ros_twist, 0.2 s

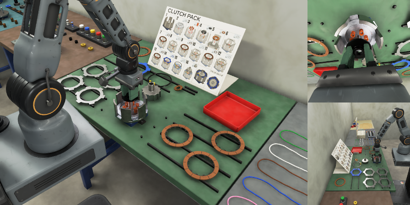R 383 45 111, 1 0 -100, -13 99 0, 29. Base. Camera -63 -631 703, 50 60 -62, 76 -64 -1

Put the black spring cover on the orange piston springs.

twist: {linear: {x: -0.002, y: -0.004, z: -0.010}, angular: {x: 0.00, y: 0.00, z: 0.00}}
gripper: {position: 0.019}
cmd_vel: {linear: {x: 0.000, y: 0.000}, angular: {z: 0.00}}
